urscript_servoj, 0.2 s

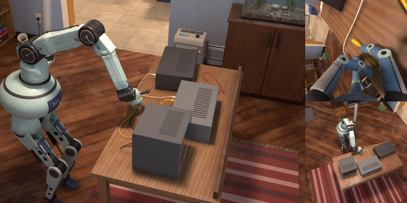R joints 2 51 98 -109 -54 -152, 488 175 40, 2 76 -65, 0 -65 -76, 28, tips 0 28 103, 17 10 147, -17 10 146. Torso joints 276. Base. Camera 1053 -1515 1307, -22 78 -58, 95 30 3
servoj([0.0310, 0.8849, 1.7170, -1.8971, -0.9400, -2.6501])
rq_move(204)
set_thumb([0.000, 0.028, 0.103])
set_index([0.017, 0.010, 0.147])
set_middle([-0.017, 0.010, 0.146])
set_torso([0.276])
set_base([0.000, 0.000, 0.0000])

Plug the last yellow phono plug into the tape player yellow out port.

servoj([-0.0039, 0.9360, 1.6438, -1.9367, -0.9460, -2.6316])
set_index([0.017, 0.009, 0.147])
set_middle([-0.017, 0.011, 0.147])
